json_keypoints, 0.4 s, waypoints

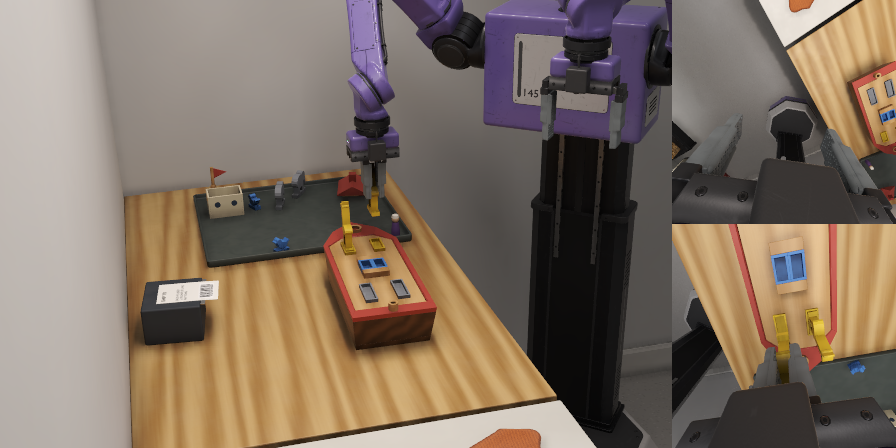R 434 -270 1024, 0 -1 -100, 65 -76 0, 15. L 585 176 1246, 0 0 -100, 0 -100 0, 94. Base. Camera 1987 565 1739, -79 -47 -41, -49 87 -4
{"right": {"points": [433.9, -269.6, 1144.2, 422.2, -257.1, 1024.1, 445.1, -283.7, 1024.2]}, "left": {"points": [584.9, 176.5, 1365.7, 585.1, 119.5, 1245.8, 585.0, 233.5, 1245.7]}, "base": [0.0, 0.0, 0.000]}

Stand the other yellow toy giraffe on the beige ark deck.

{"right": {"points": [431.2, -265.2, 1087.9, 425.1, -257.6, 967.9, 437.9, -272.9, 967.9]}, "left": {"points": [585.6, 175.0, 1365.8, 585.6, 118.0, 1245.8, 585.6, 232.0, 1245.8]}, "base": [0.1, 0.0, 0.000]}
